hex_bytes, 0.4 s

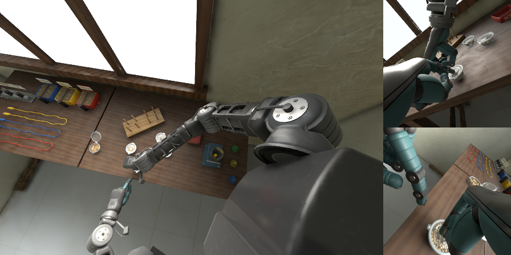R -319 825 82, -3 100 -1, -99 -2 14, 0, tips 21 44 80, 19 39 121, 6 44 74, -10 40 66. L -330 798 -45, -1 97 25, 2 25 -97, 0, tips 33 -78 95, 29 -110 121, 6 -40 64, -10 -38 59. Base. Camera 860, 0 93 36, 100 0 0

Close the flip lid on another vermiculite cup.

7E37FD73C800800800FFF8008008007FD81D80A800800800800800800800800800800800800FFF800800800800800800800800800800800800800800800
